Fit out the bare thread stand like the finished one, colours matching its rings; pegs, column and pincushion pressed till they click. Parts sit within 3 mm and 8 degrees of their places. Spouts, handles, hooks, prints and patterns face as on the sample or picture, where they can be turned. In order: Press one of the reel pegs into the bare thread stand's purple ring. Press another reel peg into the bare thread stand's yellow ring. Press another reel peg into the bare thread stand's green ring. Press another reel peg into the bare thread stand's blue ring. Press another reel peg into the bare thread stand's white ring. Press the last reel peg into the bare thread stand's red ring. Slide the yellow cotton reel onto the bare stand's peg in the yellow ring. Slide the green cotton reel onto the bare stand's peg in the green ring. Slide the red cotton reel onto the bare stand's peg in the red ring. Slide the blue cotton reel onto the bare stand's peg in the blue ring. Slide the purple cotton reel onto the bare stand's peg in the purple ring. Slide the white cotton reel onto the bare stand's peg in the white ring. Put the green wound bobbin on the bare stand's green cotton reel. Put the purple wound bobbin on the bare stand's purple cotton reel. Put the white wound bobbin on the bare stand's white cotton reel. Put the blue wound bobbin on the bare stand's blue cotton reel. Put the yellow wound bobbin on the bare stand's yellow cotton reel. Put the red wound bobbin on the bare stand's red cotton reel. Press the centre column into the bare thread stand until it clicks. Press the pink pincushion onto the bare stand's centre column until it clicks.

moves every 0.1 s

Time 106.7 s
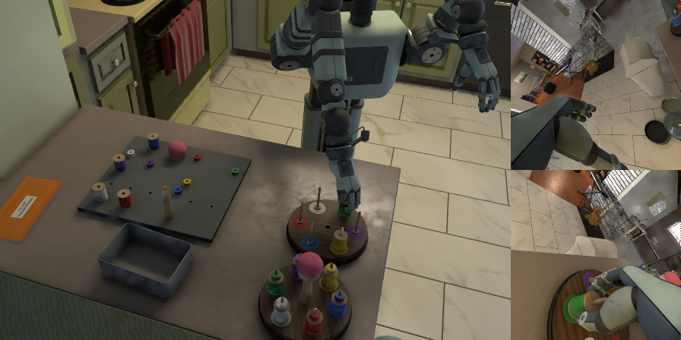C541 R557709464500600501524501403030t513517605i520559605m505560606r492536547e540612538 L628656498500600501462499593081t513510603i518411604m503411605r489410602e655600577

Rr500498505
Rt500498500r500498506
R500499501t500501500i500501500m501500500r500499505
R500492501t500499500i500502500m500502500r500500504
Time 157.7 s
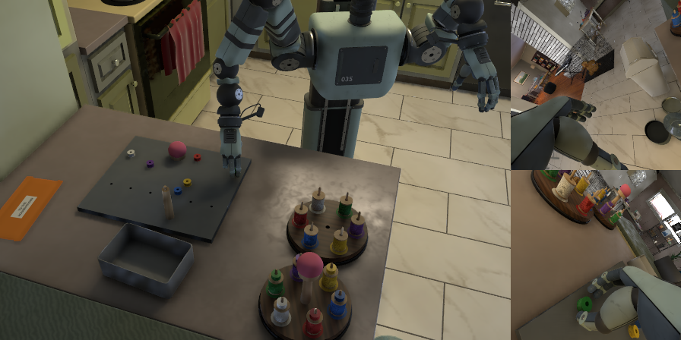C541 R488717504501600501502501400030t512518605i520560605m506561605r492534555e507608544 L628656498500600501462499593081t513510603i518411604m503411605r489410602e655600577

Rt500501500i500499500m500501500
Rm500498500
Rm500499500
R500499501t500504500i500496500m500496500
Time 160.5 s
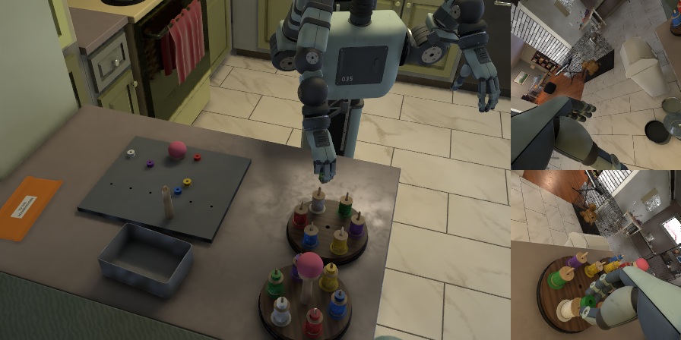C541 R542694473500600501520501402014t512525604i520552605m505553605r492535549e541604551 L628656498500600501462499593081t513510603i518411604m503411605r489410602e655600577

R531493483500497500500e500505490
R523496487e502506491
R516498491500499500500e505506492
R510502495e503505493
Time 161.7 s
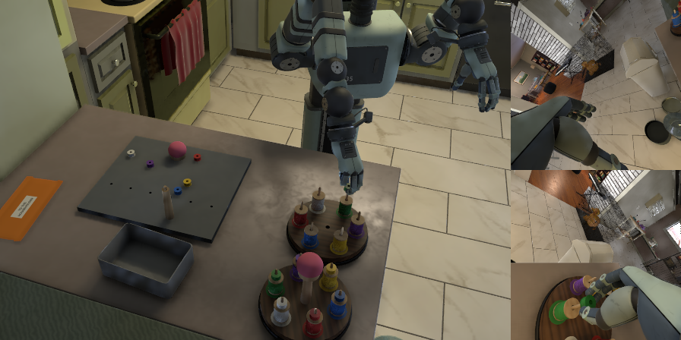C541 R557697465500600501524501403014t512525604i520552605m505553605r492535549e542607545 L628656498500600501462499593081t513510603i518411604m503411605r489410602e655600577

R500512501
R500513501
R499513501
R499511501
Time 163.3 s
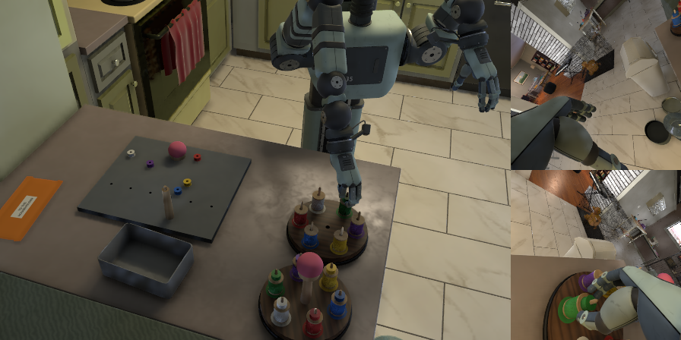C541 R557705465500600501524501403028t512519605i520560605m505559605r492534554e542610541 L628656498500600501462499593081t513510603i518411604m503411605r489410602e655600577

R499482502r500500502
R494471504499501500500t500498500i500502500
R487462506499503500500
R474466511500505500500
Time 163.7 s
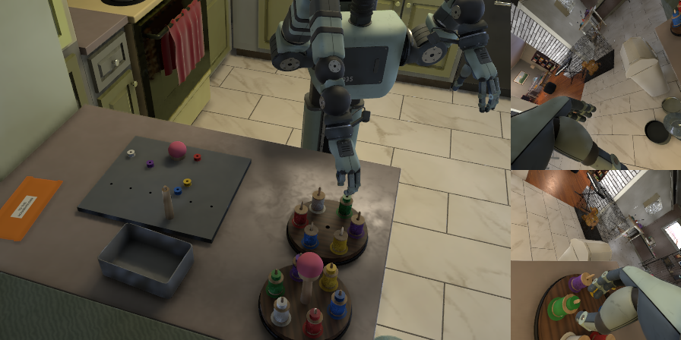C541 R554693466500600500522500403031t513518605i520561605m505561605r492534555e539605548 L628656498500600501462499593081t513510603i518411604m503411605r489410602e655600577

R461476515500507500500
R453486518500508500500
R451492519501508500500
R450496519500509500500
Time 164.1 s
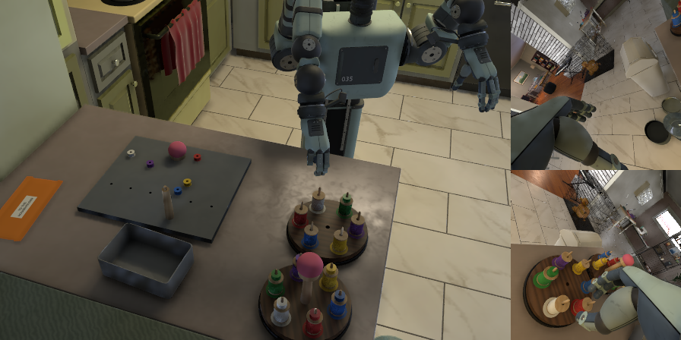C541 R535686473500600501511501401031t513518605i520561605m505561605r492534555e531599557 L628656498500600501462499593081t513510603i518411604m503411605r489410602e655600577

R451499519500510500500
R452502519500510500500
R452503519500510500500
R451504519500510500500e489499505
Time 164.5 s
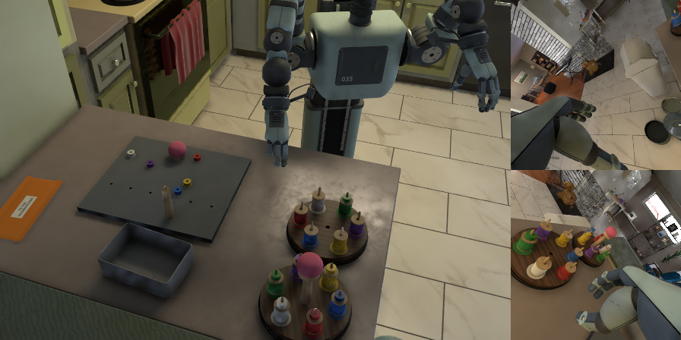C541 R514686481501600500496500400031t513518605i520561605m505561605r492534555e522597562 L628656498500600501462499593081t513510603i518411604m503411605r489410602e655600577

R451505519500511500500e495500501
R452506519500511501500e495501498
R453507519500511501500e499502492
R453508519500511500500e502505485
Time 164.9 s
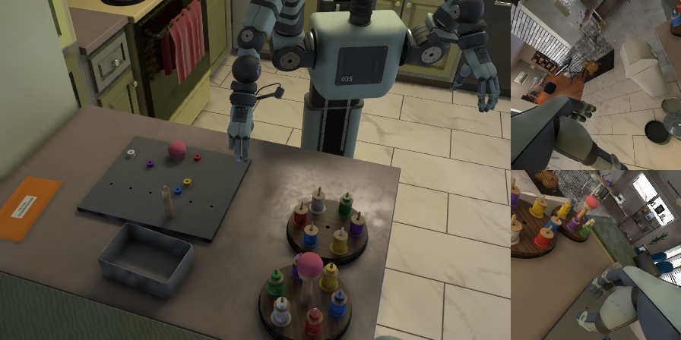C541 R492690489501600500479500402031t513518605i520561605m505561605r492534555e520597562 L628656498500600501462499593081t513510603i518411604m503411605r489410602e655600577

R453508518500510500500e501507480
R453509518500510501500e498509476
R453510519500511501500e494511473
R453511519500511500500e487513475
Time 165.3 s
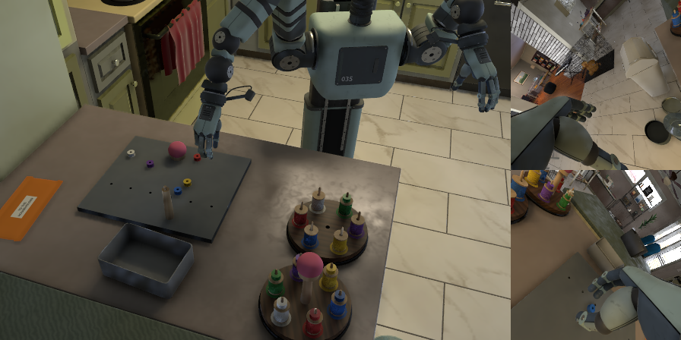C541 R471694496501600500463500407031t513518605i520561605m505561605r492534555e519601552 L628656498500600501462499593081t513510603i518411604m503411605r489410602e655600577

R453511519500510500500e476512484
R453513519500509500500e468510492
R453514520500509500500
R454516519500509500500
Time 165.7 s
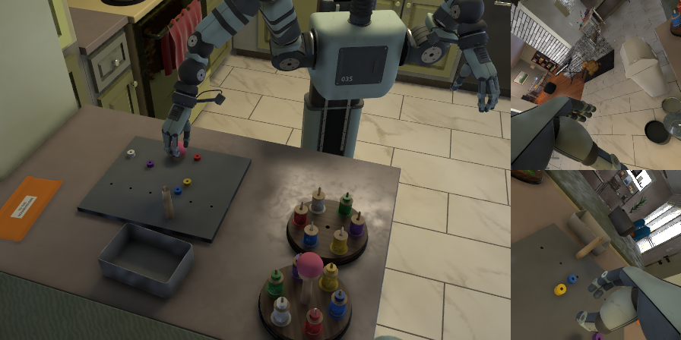C541 R450700504502600500450501413031t513518605i520561605m505561605r492534555e505606548 L628656498500600501462499593081t513510603i518411604m503411605r489410602e655600577

R455516518500509501500
R460517517500507501500
R467518515500505500500
R476516511500504500500
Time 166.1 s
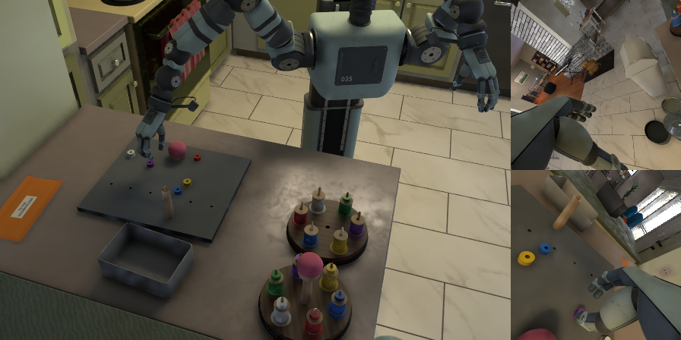C541 R431708511502600500441501419031t513518605i520561605m505561605r492534555e490613548 L627656498500600501462499593081t513510603i518411604m503411605r489410602e655600577

R486513506500503501500
R494508503
hold
hold
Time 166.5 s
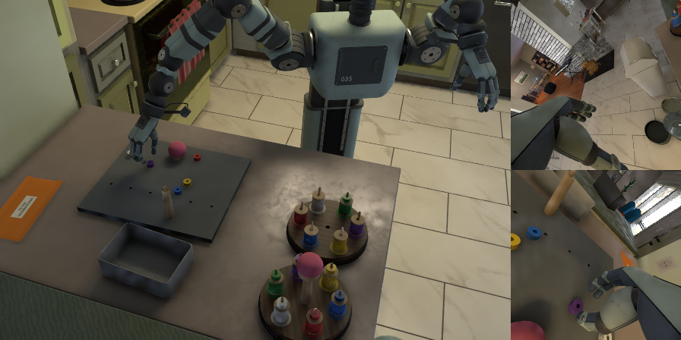C541 R427713512501600500439501421031t513518605i520561605m505561605r492534555e486616547 L628656498500600501462499593081t513510603i518411604m503411605r489410602e655600577

hold
hold
hold
hold
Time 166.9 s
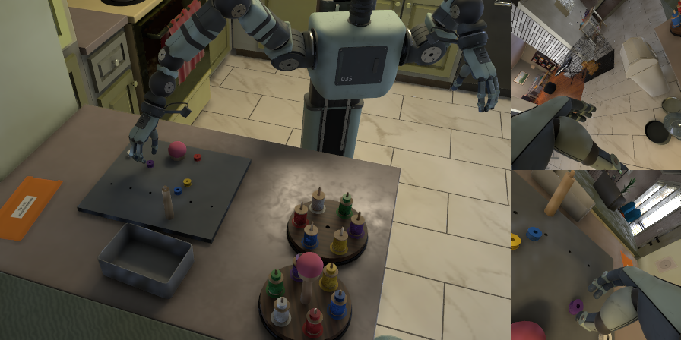C541 R427713512501600500439501421031t513518605i520561605m505561605r492534555e486616547 L627656498500600501462499593081t513510603i518411604m503411605r489410602e655600577

R502499501
hold
hold
R502507501
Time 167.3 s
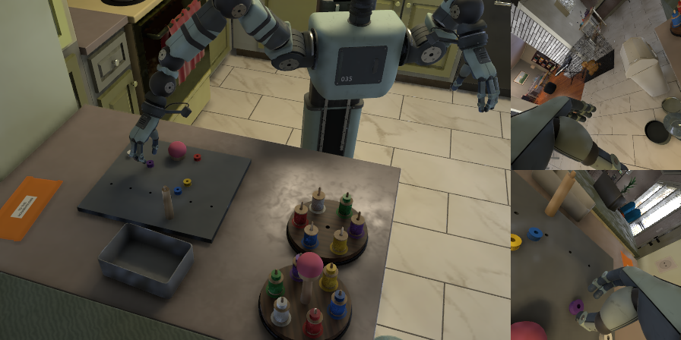C541 R427713512501600500439501421031t513518605i520561605m505561605r492534555e487616547 L628656498500600501462499593081t513510603i518411604m503411605r489410602e655600577

R502516501500501499500t500502500i500498500m500499500
R501515501t500504500
R500509502500500500500t500508498i499496499m500497499r500500498
Rt500501500i500499500m501500500r500499500
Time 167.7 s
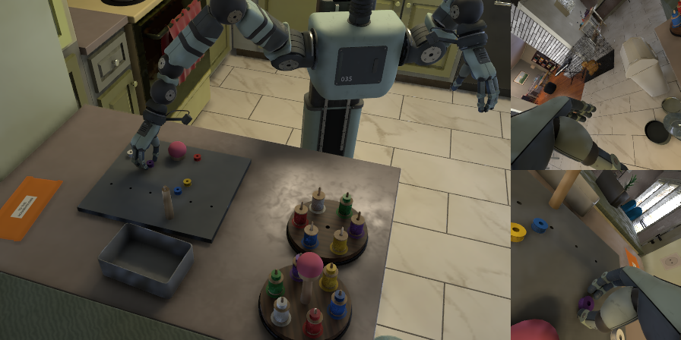C541 R427719512502600500438501421024t513523604i520558605m505559605r492534555e484619546 L627656498500600501462499593081t513510603i518411604m503411605r489410602e655600577

Rm500499500
R501499501m500500501r500500501
Rt500502500i500497500m500498500
Rt500505500i500495500m500496500
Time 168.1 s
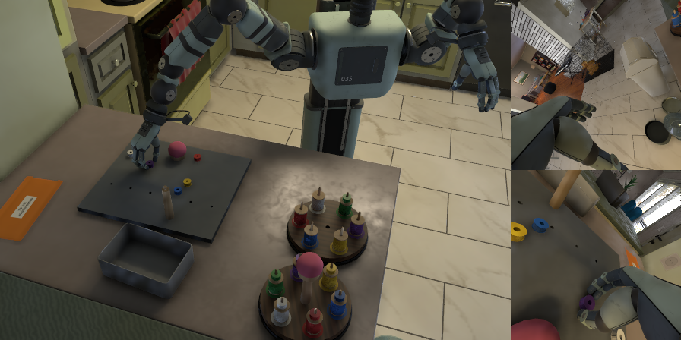C541 R427719512502600500438501421024t513522604i520558605m505558605r492534555e484619546 L628656498500600501462499593081t513510603i518411604m503411605r489410602e655600577

R501499501i500495500m500495500
Rt500504500i500495500m500495500
Rt500504500i500495500m500495500
Rt500499500i500494500m500499500
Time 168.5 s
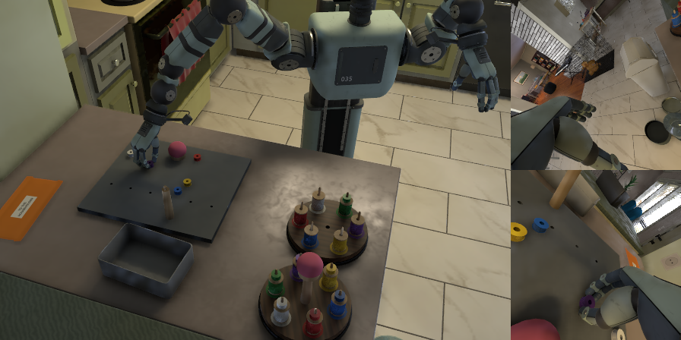C541 R428719512502600500438501421016t513525605i520552606m505554606r492534555e484619546 L628656498500600501462499593081t513510603i518411604m503411605r489410602e655600577

Rt500503499i499498499m500499499
Rt501508498i499498499m500498499r500500498
R503495500
R508489498500499500500t501506498r500500497
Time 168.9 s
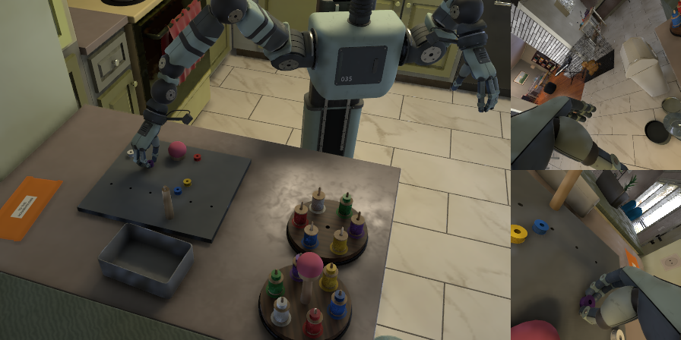C541 R428718512502600500438501421015t513526604i520552606m505554605r492534554e484619546 L627656498500600501462499593081t513510603i518411604m503411605r489410602e655600577

R519485493500497500500t500505499m500497499
R533484485499495500500r500500498
R543485480500494500500r500500498
R546487478500493500500
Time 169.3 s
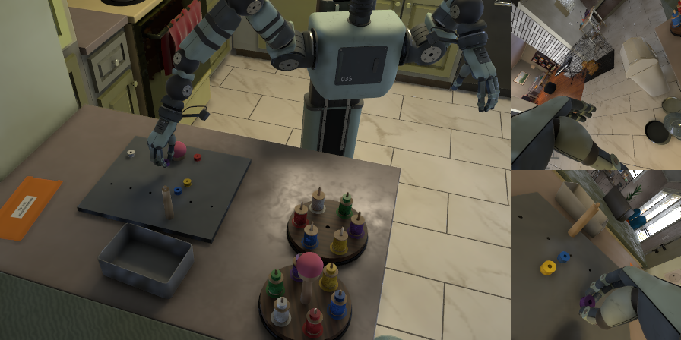C541 R443711505502600500445501416015t513526605i520553606m505554605r492534551e495613544 L628656498500600501462499593081t513510603i518411604m503411605r489410602e655600577

R547489478500492500500i499497499r500501498
R547489479500491500500t501506498
R547489479500491500500i500496499
R547489478499490500500
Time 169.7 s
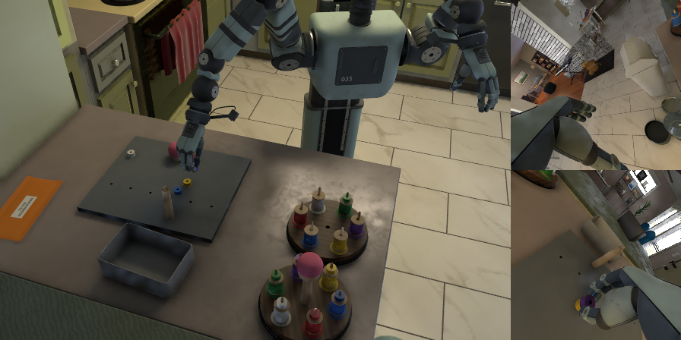C541 R464707495501600500457501410015t513526604i520552606m505554605r492535550e510608543 L627656498500600501462499593081t513510603i518411604m503411605r489410602e655600577

R547489478499490500500
R547490478500490500500t501506499r500501499
R547490478500489500500t501507499m500496499
R547490478500489499500
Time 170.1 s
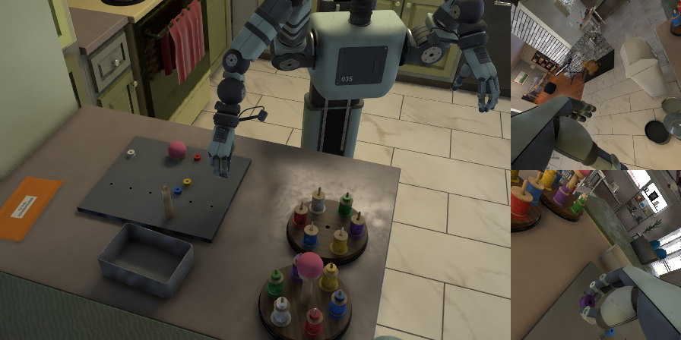C541 R485703485501600500472501404014t513526605i521552606m505553605r492536549e523606543 L628656498500600501462499593081t513510603i518411604m503411605r489410602e655600577

R547490478500489499500t501507498
R547491479500489500500
R547491479499489500500e527504499
R547491478499489500500
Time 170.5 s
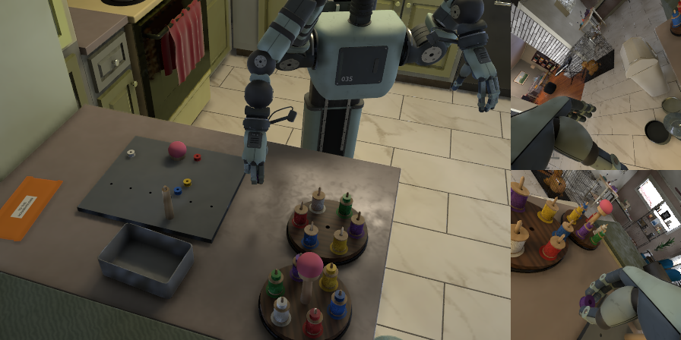C541 R505699475500600500489500401014t513526604i521552606m505553605r492536549e535607543 L628656498500600501462499593081t513510603i518411604m503411605r489410602e655600577

R547492478500490500500
R547492478500490500500e513503501
R546492479500490499500e504501501
R545491479500490499500e498500499
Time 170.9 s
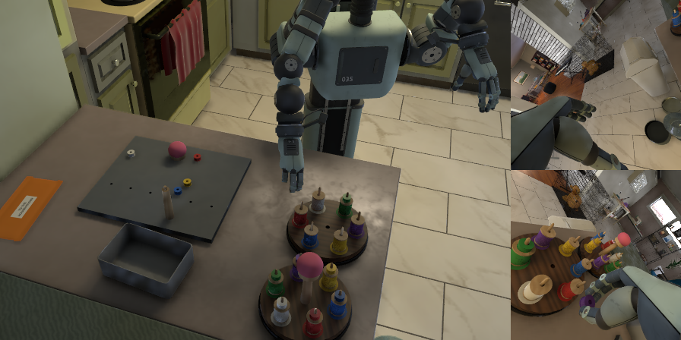C541 R527695465501600501504501400014t513526604i521552606m505553605r492536549e542608544 L628656498500600501462499593081t513510603i518411604m503411605r489410602e655600577

R545492479500491500500e500503496
R546493478499491500500e500505493
R545494479499492500500e503508490
R542494481500493500500e503509488
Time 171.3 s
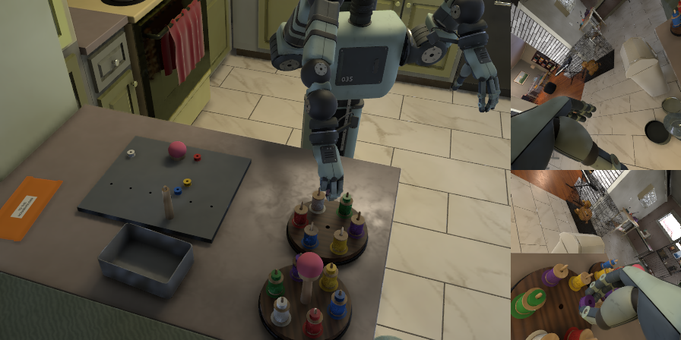C541 R544693456500600500516500401014t513526604i521552606m505553605r492536549e542610542 L628656498500600501462499593081t513510603i518411604m503411605r489410602e655600577

R537496484500494500500e501509488
R530497486500495500500e502510488
R523498490500497500500
R517500493499498500500
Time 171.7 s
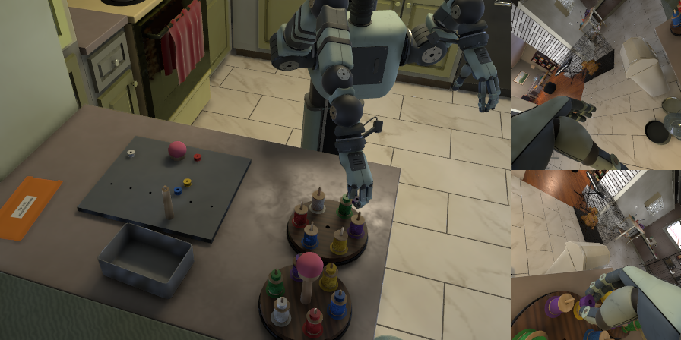C541 R560692449500600501523501403014t513526604i521552606m505553605r492536549e544614537 L628656498500600501462499593081t513510603i518411604m503411605r489410602e655600577

R511502496499498500500
R505505499
R501505500
hold
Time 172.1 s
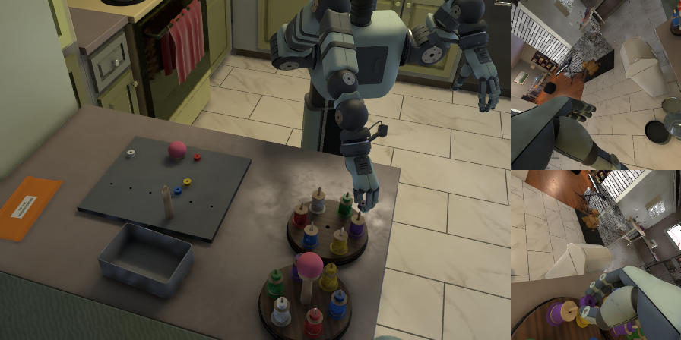C541 R562694448500600501525501403014t513526604i521552606m505553605r492536549e545615536 L628656498500600501462499593081t513510603i518411604m503411605r489410602e655600577

R499500501
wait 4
R498500501
hold
hold
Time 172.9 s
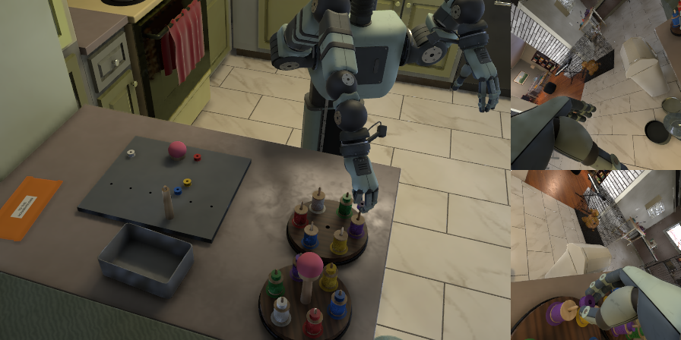C541 R561694448500600501525501403014t513526604i521552606m505553605r492536549e545616536 L628656498500600501462499593081t513510603i518411604m503411605r489410602e655600577

R499499502
hold
R499500501
R499506502498500500500e497501497
R499512503497500499500e495501496
R499512503498500499500e497503495
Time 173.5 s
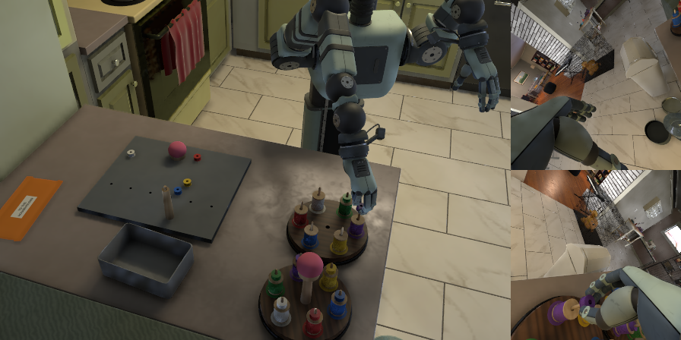C541 R561696448500600498525498403014t513526604i521552606m505553605r492536549e544615535 L628656498500600501462499593081t513510603i518411604m503411605r489410602e655600577

R499511502e499505495
R500512501e501507494
R500514501e501507493
R500511501
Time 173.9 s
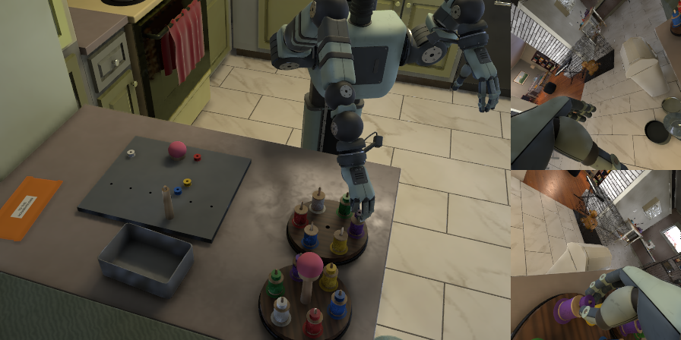C541 R561702448501600498525498403014t513526604i521552606m505553605r492536549e544617533 L628656498500600501462499593081t513510603i518411604m503411605r489410602e655600577

R499507502t501505499i499497499m500497499
R499503502t500502500i500499500m500499500
Rt500499500i500501500m500501500
hold
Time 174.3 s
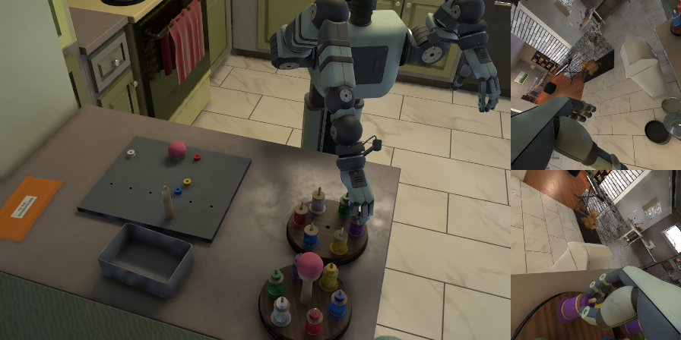C541 R561704449501600498525497403016t513525605i521553606m506554606r492536549e544618532 L628656498500600501462499593081t513510603i518411604m503411605r489410602e655600577

Rt500499500i500501500m500501500
Rt500499500i500501500m500501500
Rt500497500i500503500m500503500
Rt500494500i500507500m500506500r500499502
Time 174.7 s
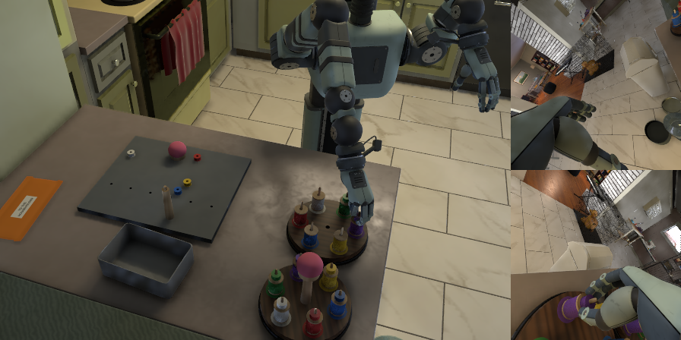C541 R561705449501600498525498403019t513523605i521554606m506555606r492536549e544618532 L628656498500600501462499593081t513510603i518411604m503411605r489410602e655600577

Rt500495500m500505500r500499504
Rt500497500i499504500r500498505
Rt500501500i499499500m500499500r500499504
R500492501t500498500i499501500m500501500r500499503
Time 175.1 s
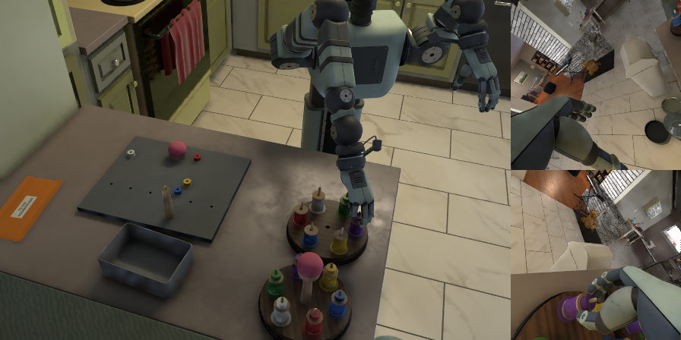C541 R561704449501600498525498403028t513519605i520560606m506560606r492534554e544618532 L628656498500600501462499593081t513510603i518411604m503411605r489410602e655600577

R499482501
R494470504500502500500t500498500
R487460508500504500500
R475462514500505500500
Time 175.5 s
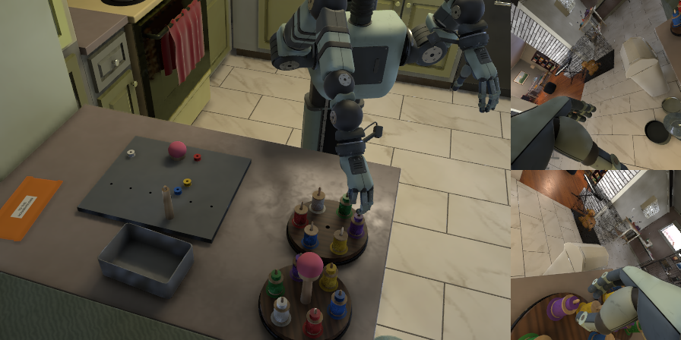C541 R560695449500600498523498403031t513517605i520561606m506561606r492533555e542612538 L628656498500600501462499593081t513510603i518411604m503411605r489410602e655600577

R463473520500506500500
R455484523500507500500
R452490524500508500500
R451495525501509500500
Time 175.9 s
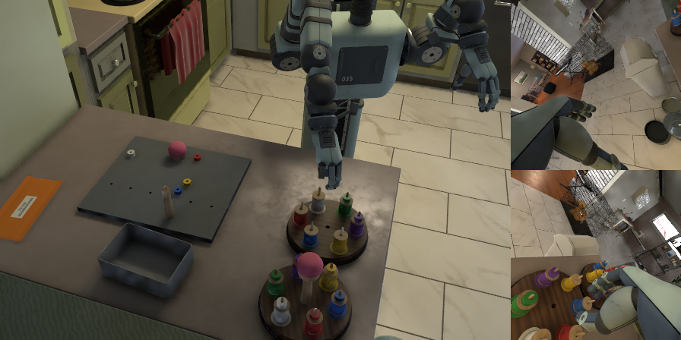C541 R540684459500600497512497401031t513517605i520561606m506561606r492533555e535604548 L628656498500600501462499593081t513510603i518411604m503411605r489410602e655600577

R452499525501509500500
R453501525500509500500
R452502525500509500500
R452504525501510500500
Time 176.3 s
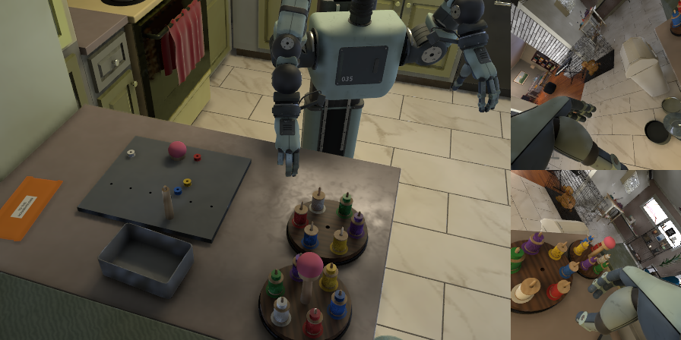C541 R522684469500600498499498400031t513517605i520561606m506561606r492533555e527600555 L628656498500600501462499593081t513510603i518411604m503411605r489410602e655600577

R452505525501510500500
R453506525500510500500
R453507525500510500500e487499506
R453508525501511500500e498501498
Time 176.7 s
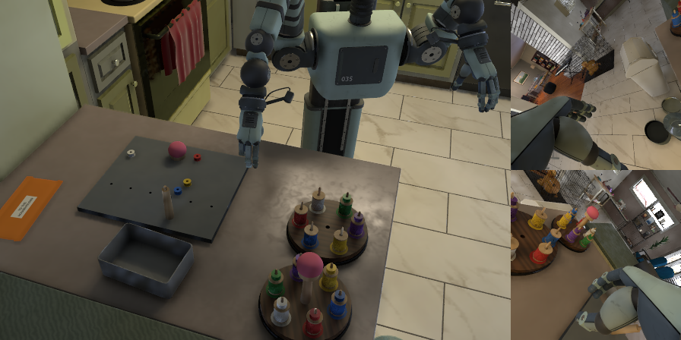C541 R498687480501600498482498402031t513517605i520561606m506561606r492533555e520598560 L628656498500600501462499593081t513510603i518411604m503411605r489410602e655600577

R454508525501511500500e504503491
R454508525500510501500e504505485
R454509524500510501500e501507481
R454510525500511500500e496510478
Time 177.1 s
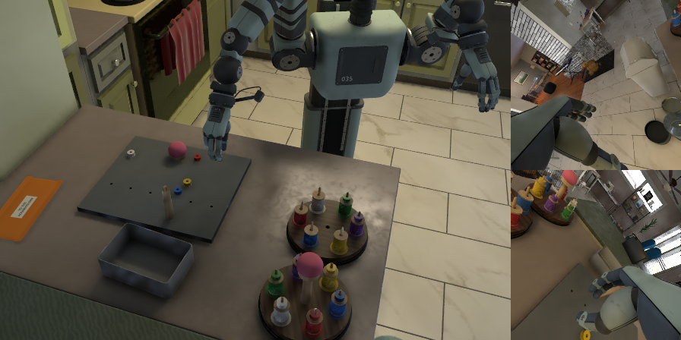C541 R477692491500600499466499406031t513517605i520561606m506561606r492533555e521600554 L628656498500600501462499593081t513510603i518411604m503411605r489410602e655600577

R453510525500510500500e489511479
R453510525501510500500e478509487
R453511525501510500500e470507496
R454512525500510500500e466508499
